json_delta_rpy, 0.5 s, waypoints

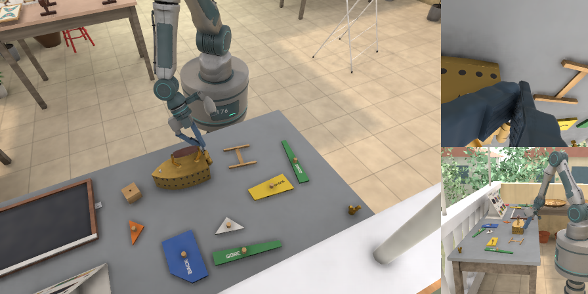R 427 -190 72, 44 29 -85, -4 95 30, 0. Base. Camera 1075 -297 793, -64 18 -75, 32 95 -4

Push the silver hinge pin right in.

{"arm": {"position": {"x": 7.0, "y": 0.5, "z": 0.5}, "rotation": {"roll": 0.0, "pitch": -0.1, "yaw": 0.0}}}
